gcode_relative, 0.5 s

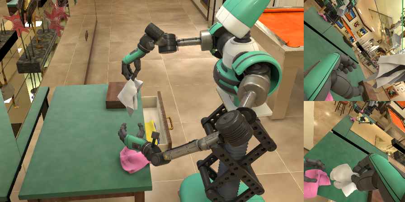R 506 63 1176, -5 8 -100, 100 -7 -6, 0, tips 14 49 120, 18 60 126, 3 56 125, -12 51 121, -28 53 109. L 519 161 998, -1 -100 5, -100 1 1, 49, tips 15 -15 125, 21 -79 126, 4 -78 125, -13 -79 122, -27 -81 109. Base. Camera 531 1254 1806, -8 -84 -53, -100 9 0

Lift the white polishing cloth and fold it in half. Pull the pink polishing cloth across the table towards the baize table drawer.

T2 G91 G1 X0.0 Y0.0 Z0.0 A0.0 B0.0 C0.0 S48.2
